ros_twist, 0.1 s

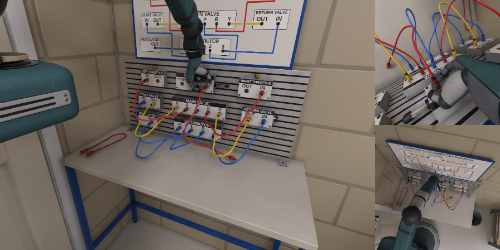R 705 -76 279, 48 -55 -68, -16 71 -69, 2, tips 21 35 107, 18 57 108, 6 46 62. Camera -59 -391 466, 81 42 -39, 47 -88 2

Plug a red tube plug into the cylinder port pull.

twist: {linear: {x: -0.011, y: -0.003, z: -0.007}, angular: {x: 0.00, y: 0.00, z: 0.00}}
gripper: {position: 0.000}
thumb: {thumb_x: 0.000, thumb_y: 0.000, thumb_z: 0.000}
index: {index_x: 0.000, index_y: 0.000, index_z: 0.000}
middle: {middle_x: 0.000, middle_y: 0.000, middle_z: 0.000}
